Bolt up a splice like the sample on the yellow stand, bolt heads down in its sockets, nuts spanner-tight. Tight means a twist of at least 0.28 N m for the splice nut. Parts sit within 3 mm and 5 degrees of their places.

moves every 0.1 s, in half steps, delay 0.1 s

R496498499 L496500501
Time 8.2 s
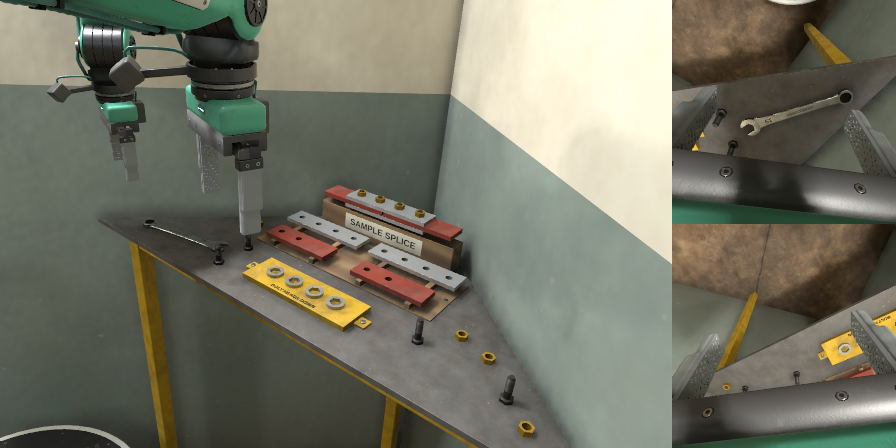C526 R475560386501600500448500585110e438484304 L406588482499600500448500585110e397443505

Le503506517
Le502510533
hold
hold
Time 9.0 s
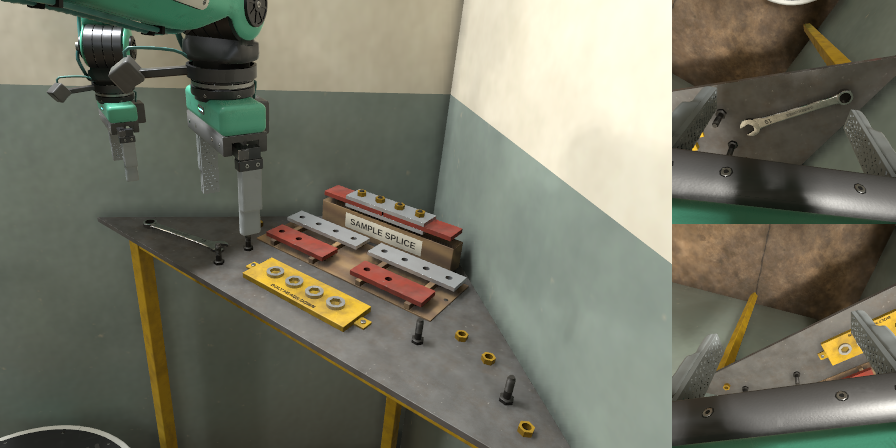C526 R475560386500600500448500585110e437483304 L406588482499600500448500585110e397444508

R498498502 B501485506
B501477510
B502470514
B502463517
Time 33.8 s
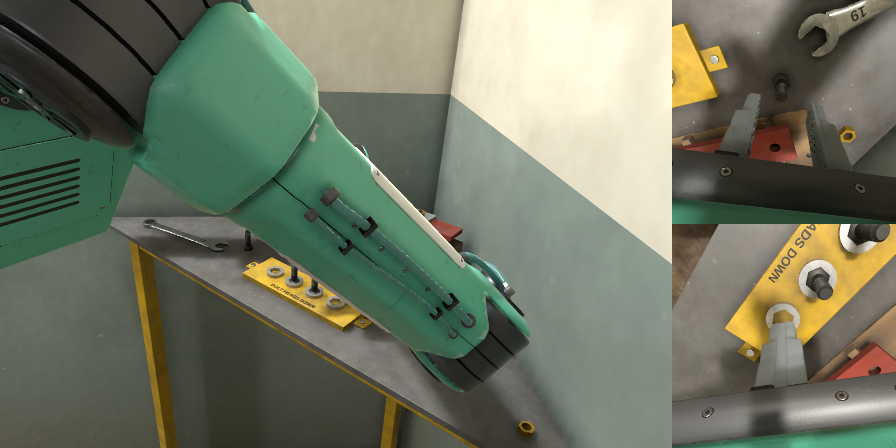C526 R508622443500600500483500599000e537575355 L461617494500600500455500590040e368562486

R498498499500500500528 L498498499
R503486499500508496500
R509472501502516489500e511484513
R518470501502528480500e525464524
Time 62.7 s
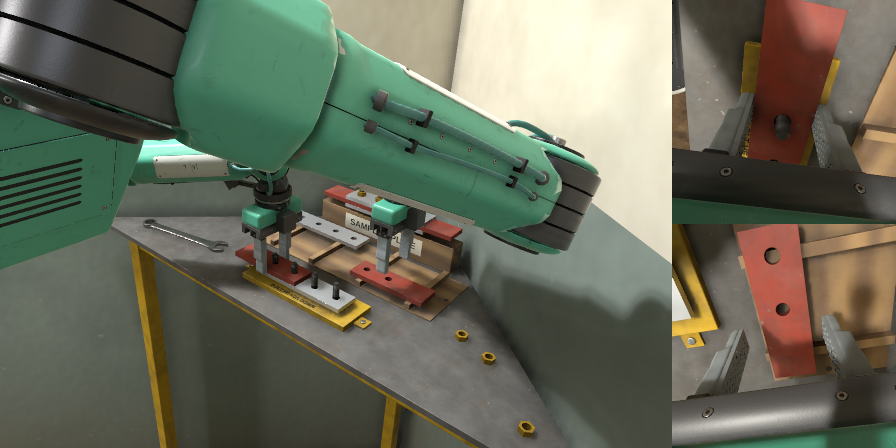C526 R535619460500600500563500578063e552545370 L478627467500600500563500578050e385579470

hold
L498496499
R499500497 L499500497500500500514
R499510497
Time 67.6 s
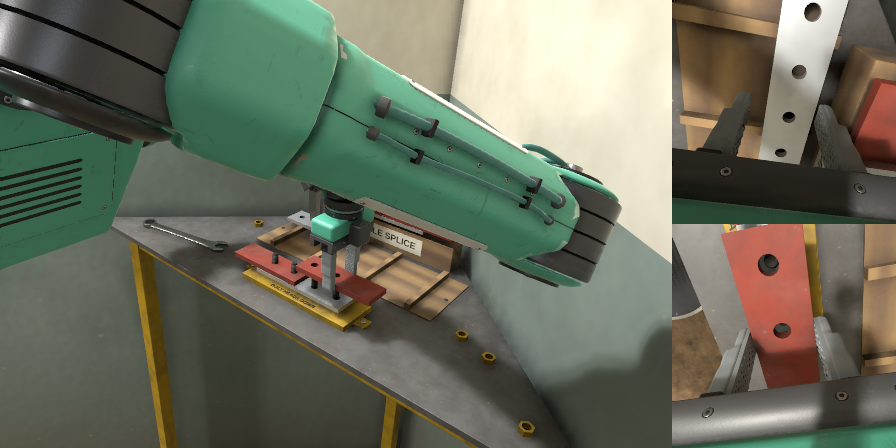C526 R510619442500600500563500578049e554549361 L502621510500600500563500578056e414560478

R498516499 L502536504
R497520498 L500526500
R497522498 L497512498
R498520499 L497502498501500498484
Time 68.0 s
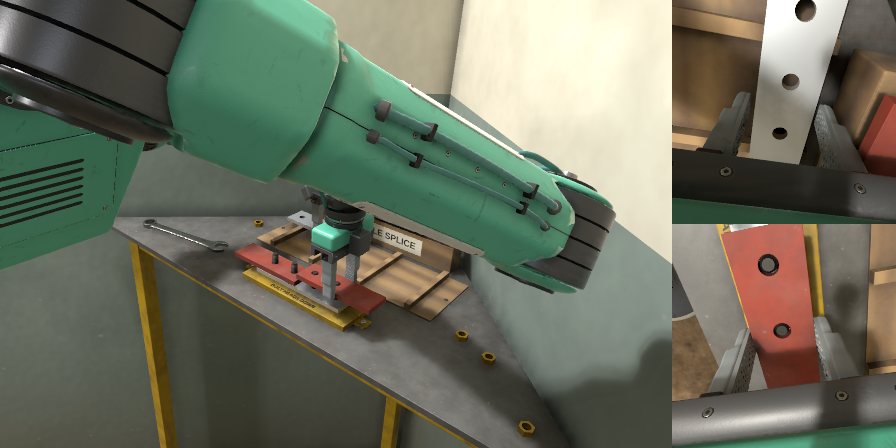C526 R510624442500600500563500578049e553551361 L503630511500600499563501578056e418560475

R498512499
R498504499
R498500499
hold
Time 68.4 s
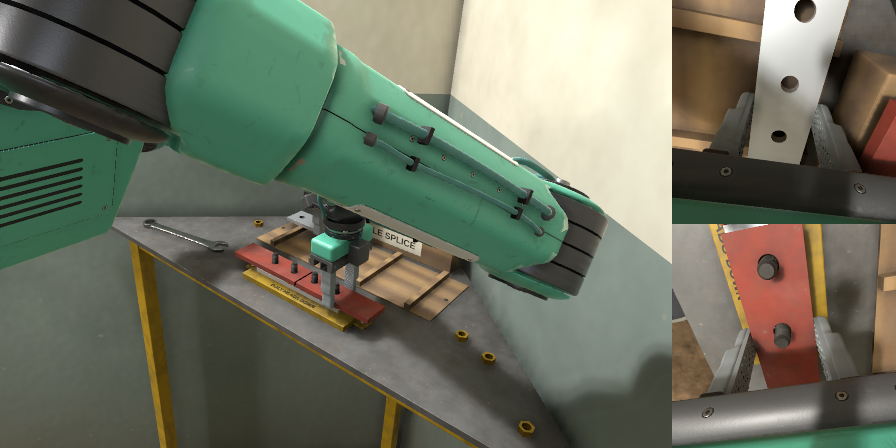C526 R510628442500600500563500578049e552553361 L503630511500600500563500578050e418561475

hold
R498494499
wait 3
R498498499500500500514 L497474498
R498496499 L498448496500502500500
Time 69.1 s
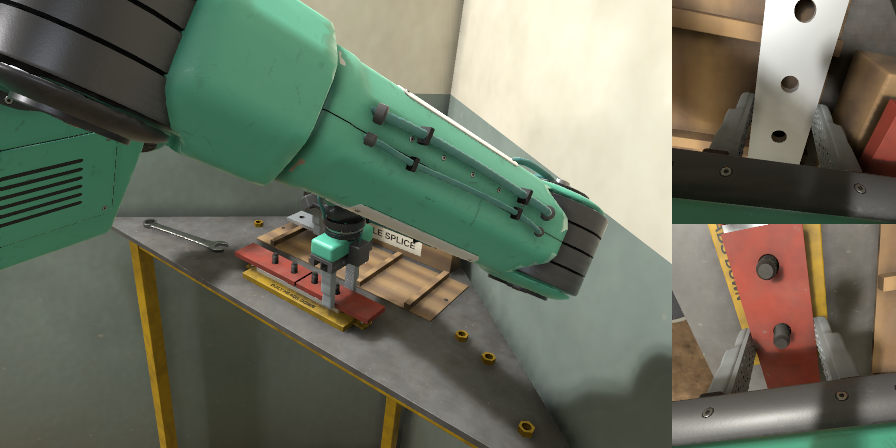C526 R510628442500600500563500578049e552553361 L503630511500600500563500578050e418561475

R498478496 L498422487500520500500
R503462495501498498472 L496410472500542500500
R530458488501490498500 L492424451500572500500
R558464481500480500500 L490446434500598500500
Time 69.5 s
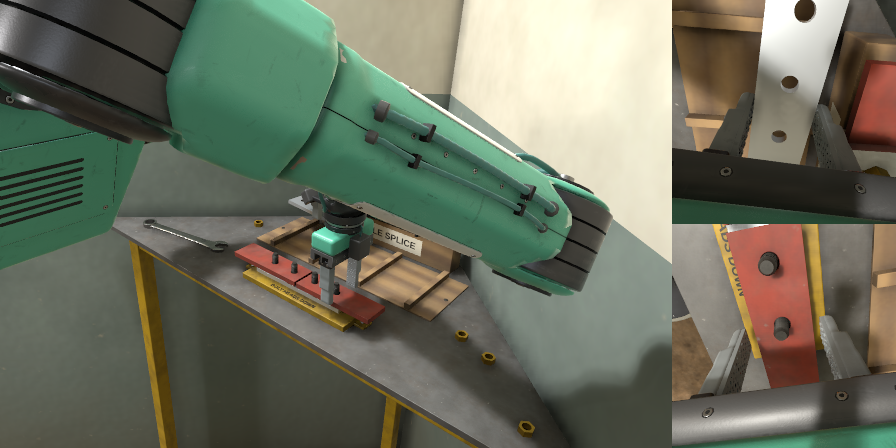C526 R510624442500600500563500578048e553551361 L503617509500600500574500567050e413558480

R580480475499474502500 L490472427500608500500
R591494472500470500500 L490486427500612500500
R593500471500470500500 L489494428498612499500
R593502471500470500500 L487496427498612499500
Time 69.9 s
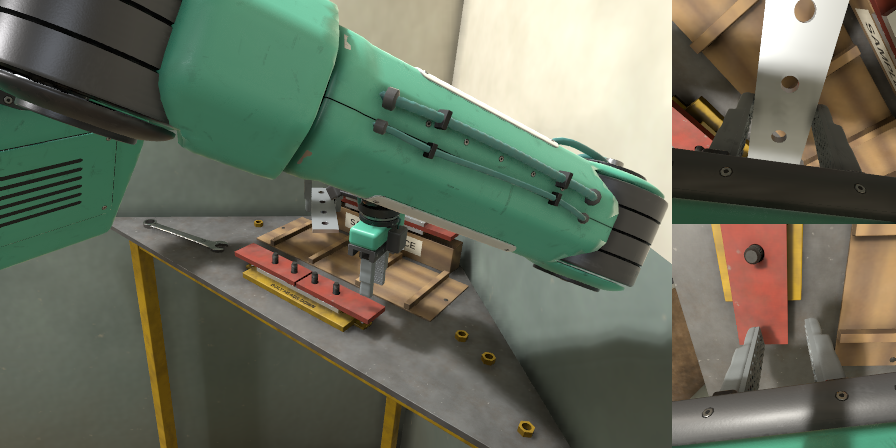C526 R526619437500600500548500588035e560544353 L500611494500600501600500497050e407557483

R592500473500468500500 L487498427500612500500
R591500472500468500500 L487498427500612500500e498496503
R592500473500470500500 L489496428500610500500
R588502473500472500500 L487496427497610501500
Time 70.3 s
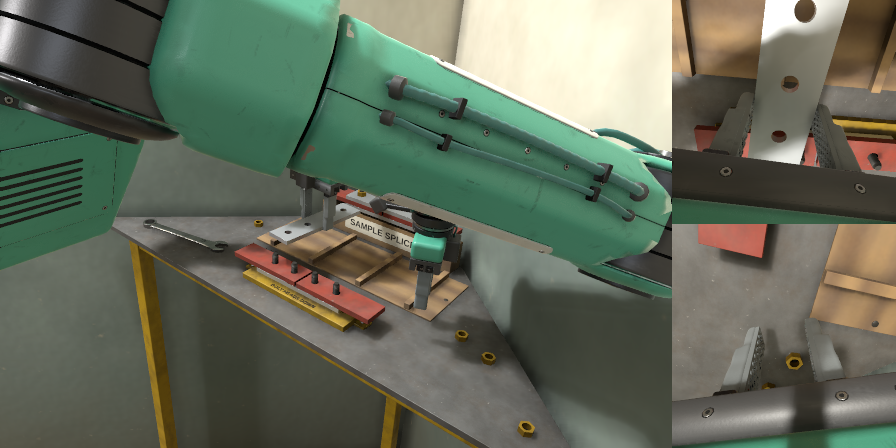C526 R547620431500600500526500597035e564539343 L498611479500600501564500423050e404555486

R565510480501478498500 L489496428497610501500
R539518488501486498500 L488498430500610500500
R515514495 L486504429500608500500
R501504498 L487510435498602499500
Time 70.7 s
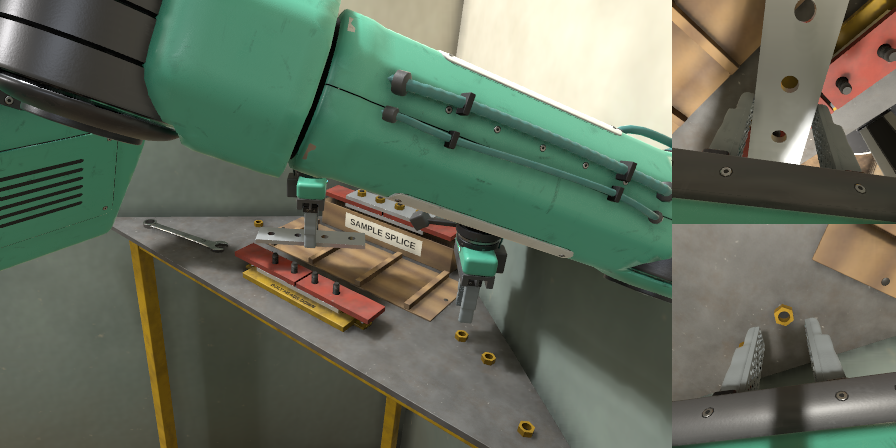C526 R561622427500600500510500600035e566537338 L496612464500600500486500401050e405553487

L491520455498568499500
L494526478500534500500
L495518492
hold
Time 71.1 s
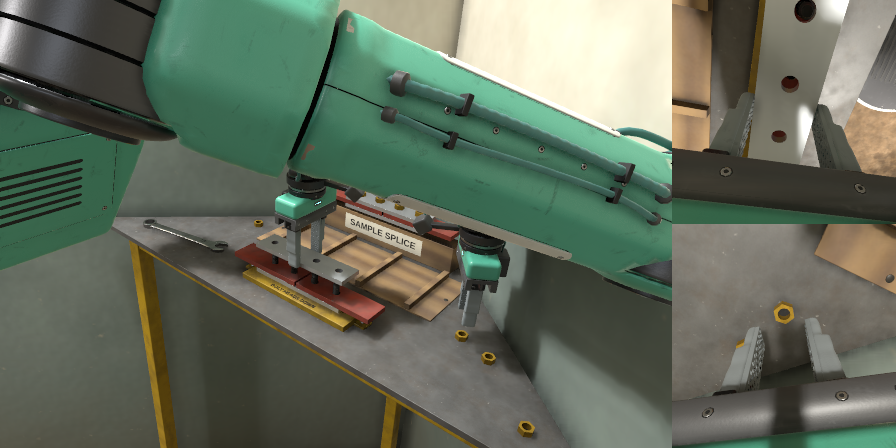C526 R562623427500600500509500600035e566538338 L494617454500600500438500422050e407552487

hold
L497494501
hold
hold
R498510499 L496498500
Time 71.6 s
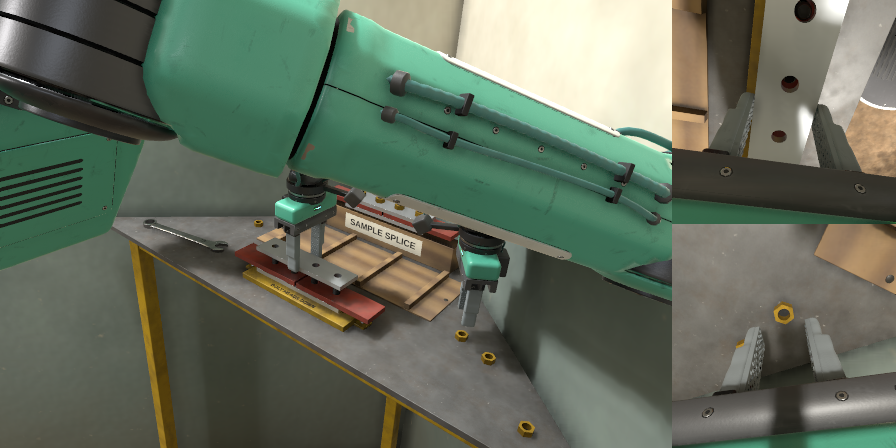C526 R562623427500600500509500600035e566538338 L494618454500600500437500422050e407552486

R497522498 L496504500
R496534500 L497508498500502500500
R496538500500502500500 L498510499
R496532500 L497510501
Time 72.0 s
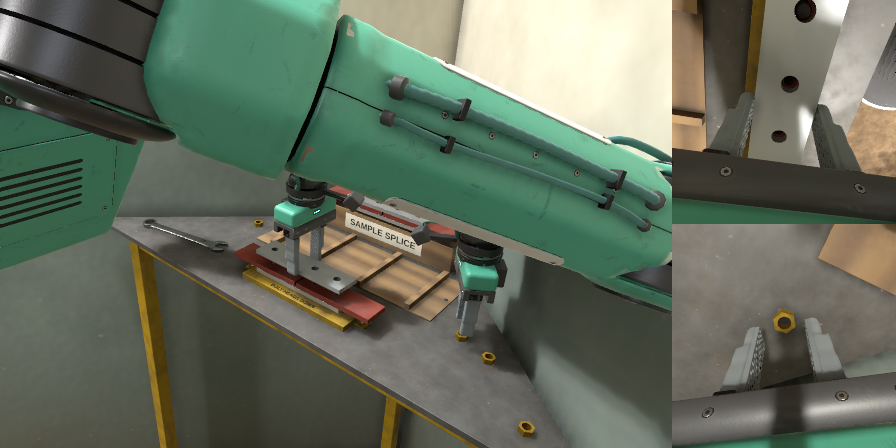C526 R562629427500600500510500600035e565540339 L494620454500600500437500423050e407553486

R498522499 L497512501
R498510499 L498510499
R498502499501500498480 L497510498
L497506498
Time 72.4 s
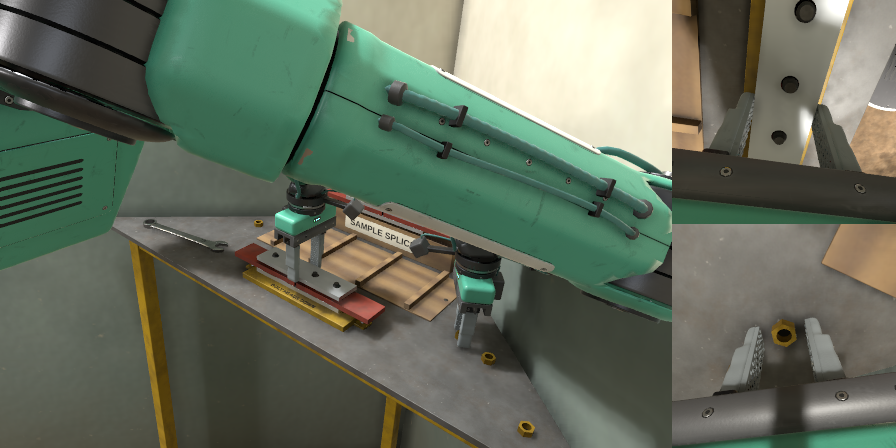C526 R562634427500600500510500599035e563543340 L494623454500600500437500423050e407554485

R496496500500500500500 L496502500
R496496500500500500496 L497498501
hold
hold
hold
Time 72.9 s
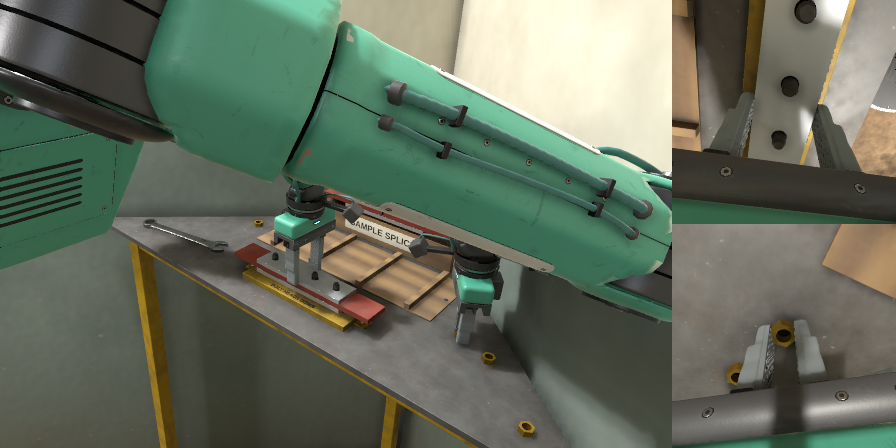C526 R562634427500600500510500599018e563543340 L494625454500600500437500423050e407555485

hold
L497500498500500500514
hold
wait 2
R495486501500498500500 L497486501
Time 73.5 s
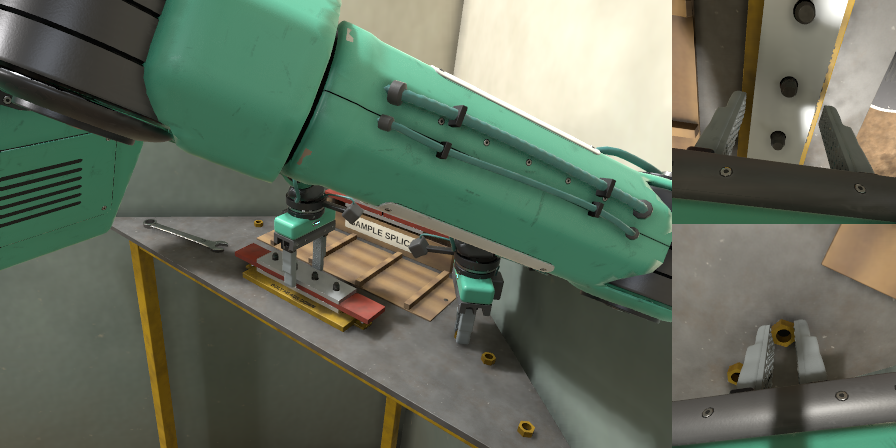C526 R562634427500600500510500599018e563543340 L494625454500600500437500423064e407555485

R489468503500496500500 L497466501
R468458511500488500500 L486456520500502500504
R436462525500478500500 L471464550500508500500
R414472535498470499500 L457480577498512499500
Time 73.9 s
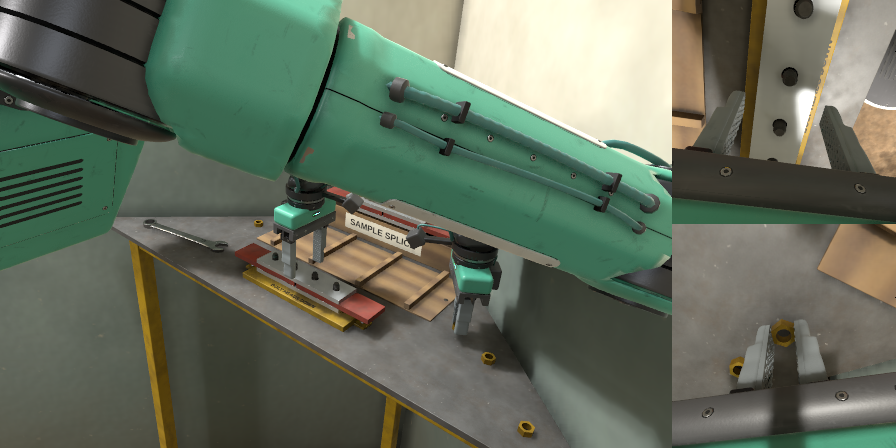C526 R559629428500600500506500600018e564541341 L493620455500600500436500423068e406553487

R407478540498466499500 L447498590498516499500
R407482540500466500500 L447506594500516500500
R409482537500466500500 L448508592500516500500
R409482537500466500500 L449508591500516500500
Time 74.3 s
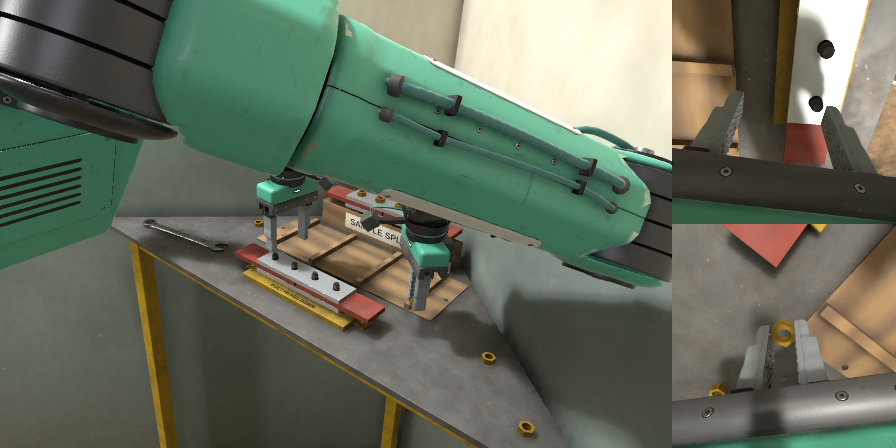C526 R540624436501600500482500598018e562541350 L483618474500600500428500430068e393547493

R409482537501466503500 L449508591500516500500
R407482536501466503500 L448508592500516500500
R407482536500466500500 L448508592500516500500
R408482538500466500500 L448508592501516498500
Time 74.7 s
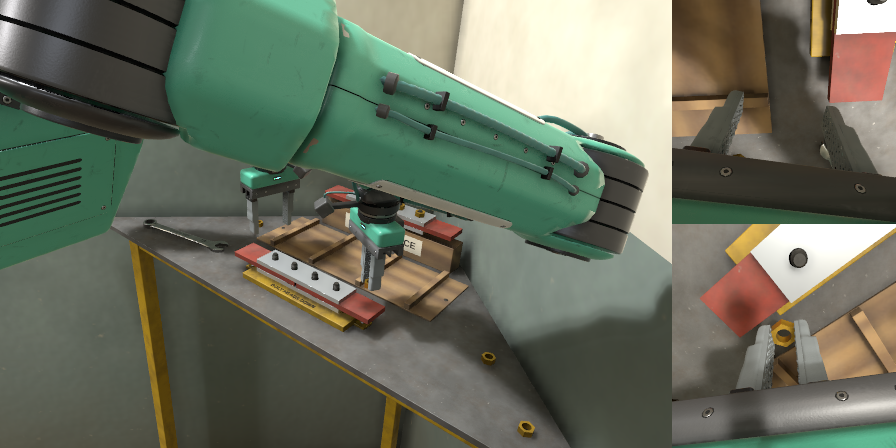C526 R521620445500600500458500591018e557542363 L473620494500600499420500440068e382543497

R410482538500466500500 L448508592503516499500
R409482537500464500500 L454506582502514501500
R409482537500464500500 L463504566500512500500
R424492530502472501500 L476502544
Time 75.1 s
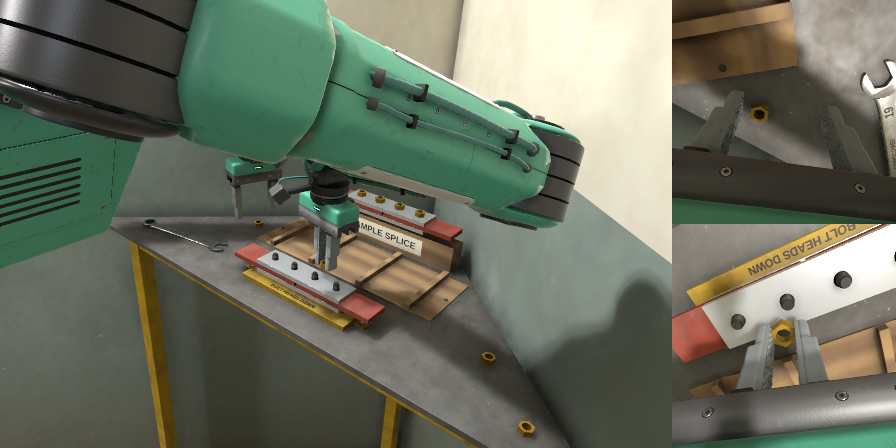C526 R501617454500600500436501576018e550542377 L462623514500600500414500449068e374541498

R450506517502482501500 L489500519502502501500
R475512506
R493508500500496500500
hold
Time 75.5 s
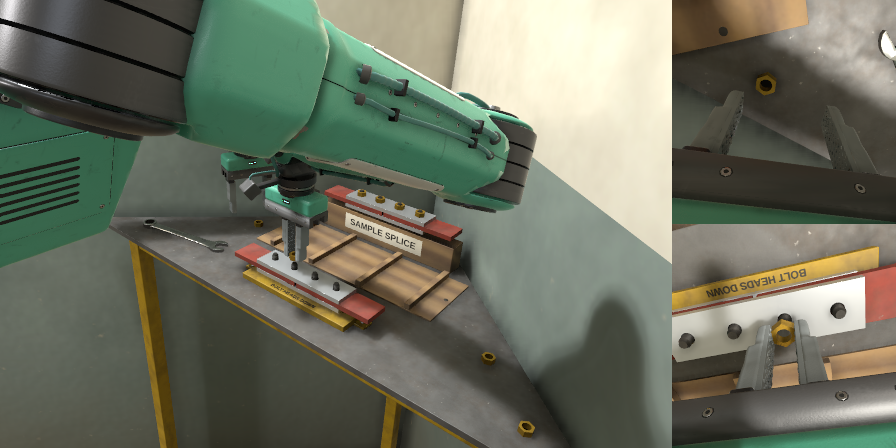C526 R489618459500600500425500566018e543543386 L459623520500600500412500452068e373540498

L499498497
hold
hold
hold
hold
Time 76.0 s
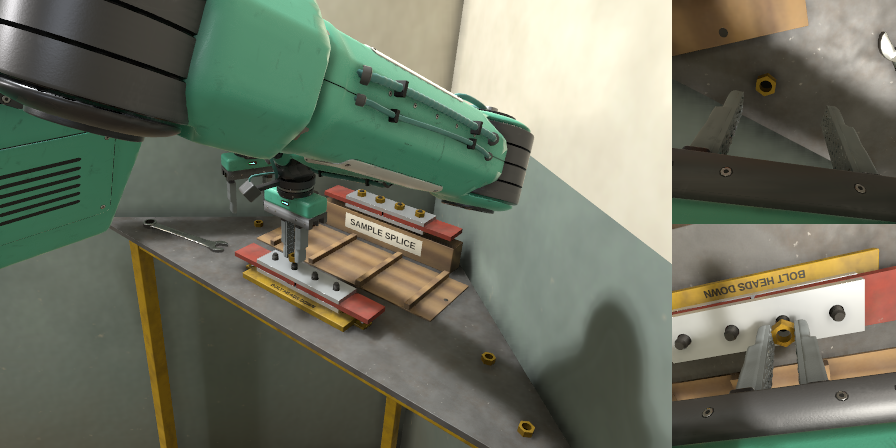C526 R489618459500600500424500565018e543543386 L459623520500600500412500452068e372540498

hold
R503498495 L503496495
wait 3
R501504498 L499498497
R500508500
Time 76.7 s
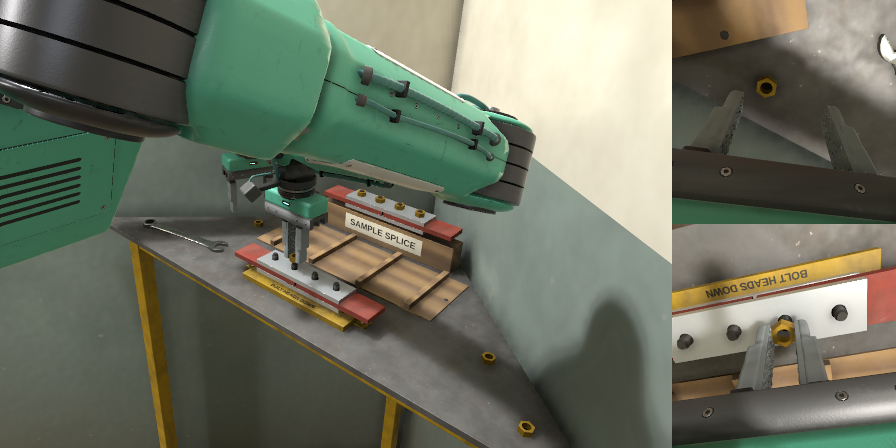C526 R489618459500600500424500565018e543543386 L460623520500600500412500452068e373540498

R499510497
R499510497502502501500
R499508497
R499506497
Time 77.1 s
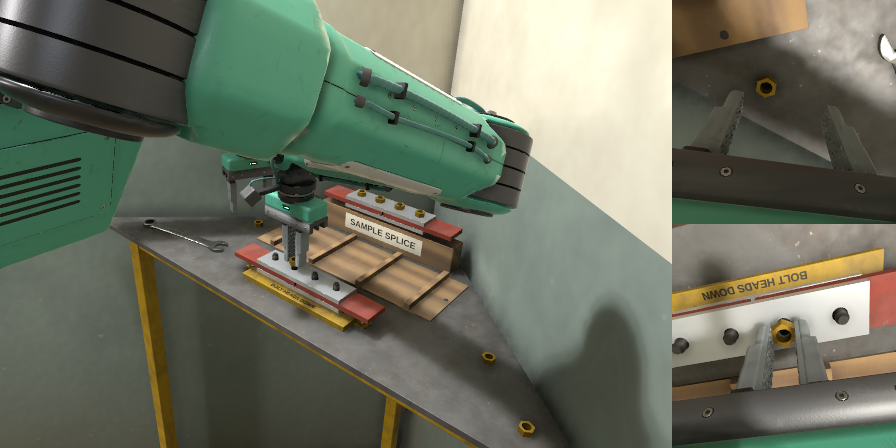C526 R489620459500600500425500566018e542544385 L460623520500600500412500452068e373540498

hold
hold
R502502497500546500500
R502502497500594500500
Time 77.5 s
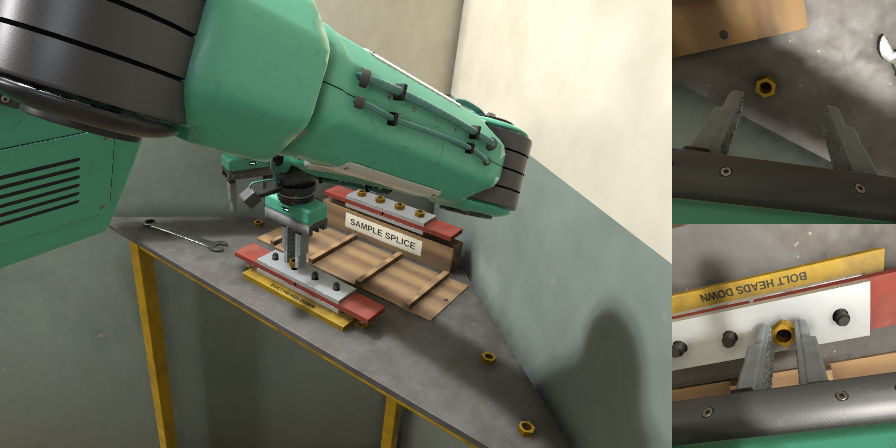C526 R489621459500600500425500566018e542544386 L460623520500600500412500452068e373540498

R501502498500612500500
R499502497500614500500
R499502497501616498500
R499502497501616498500
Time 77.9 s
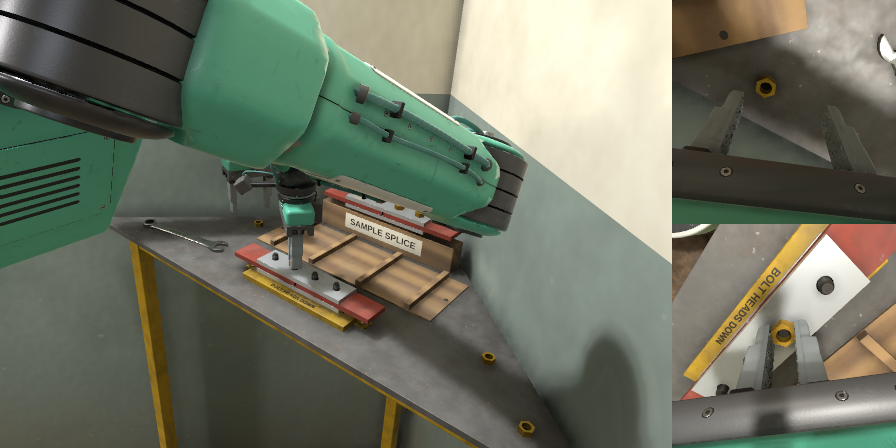C526 R489621459500600500490500600018e541550383 L460623520500600500412500452068e373540498

R501502498500614500500
R501502498500614500500
R501502498501614498500e480540483
R501502498501616498500
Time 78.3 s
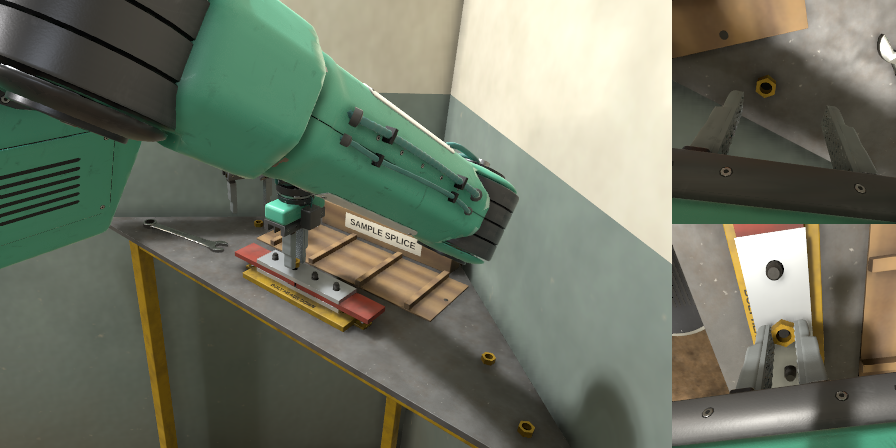C526 R489621459500600499568500574018e538556381 L460623520500600500412500452068e373540498

R501502498501616498500
R501502498500616500500
R501502498500616500500
R501500498501614498500
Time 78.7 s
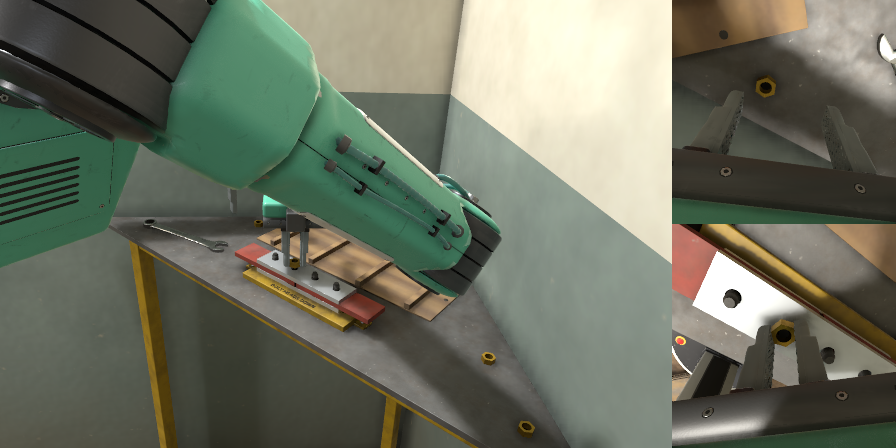C526 R489621459500600500600500508018e534564377 L459623520500600500412500452068e373540498

R501500498501616498500e464544486
R501500498500616500500
R501500498500614500500e470530492
R501500498501614498500e482516499
